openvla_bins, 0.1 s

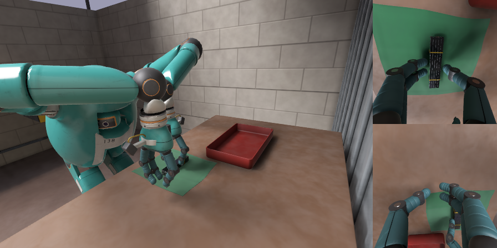R -64 138 477, 6 94 35, -79 -17 59, 17, tips 0 -17 145, 12 17 146, -12 17 146. L -38 120 638, 16 95 26, 79 3 -61, 30, tips 0 25 146, 12 -22 147, -12 -22 147. Base. Camera 358, -5 -94 -34

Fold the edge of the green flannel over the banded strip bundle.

133 129 132 128 128 128 36 128 128 128 128 128 128 128 128 128 133 122 128 129 127 129 65 128 128 128 128 128 128 128 128 128 128 128 128
